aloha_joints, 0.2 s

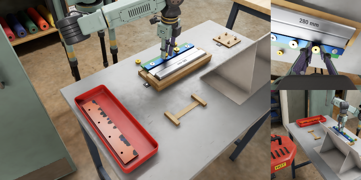R joints 31 111 -71 103 -64 103 -125, 626 192 74, 0 0 -100, 40 -92 0, 24. Torso joints 567. Base. Camera 1213 -237 603, -62 30 -73, 45 89 -1
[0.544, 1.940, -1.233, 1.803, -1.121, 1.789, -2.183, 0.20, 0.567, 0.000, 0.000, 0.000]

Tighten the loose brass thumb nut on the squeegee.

[0.565, 1.999, -1.273, 1.805, -1.077, 1.733, -1.692, 0.12, 0.567, 0.000, 0.000, 0.000]
